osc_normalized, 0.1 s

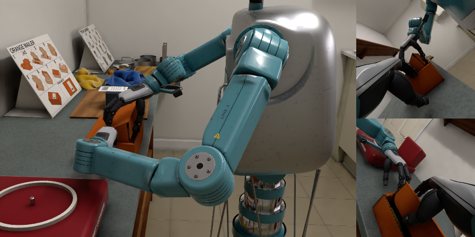R 439 49 905, 25 18 -95, 78 54 31, 68, tips 15 6 124, 21 91 125, 4 88 125. L 446 149 858, 9 -62 -78, -10 78 -62, 66, tips 15 -7 125, 21 -86 126, 4 -89 126. Base. Camera 157 1103 1317, 10 -94 -33, -99 -12 4

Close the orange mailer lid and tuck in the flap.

[-0.019, 0.003, -0.022, -0.064, 0.101, -0.006, -0.12, 0.000, 0.000, 0.000, 0.000, -0.007, 0.006, 0.000, 0.000, 0.000, 0.000, 0.000, 0.000, 0.000, 0.000, 0.000, -0.05, 0.000, 0.000, 0.000, 0.000, 0.000, 0.000, 0.000, 0.000, 0.000, 0.000, 0.000, 0.000]
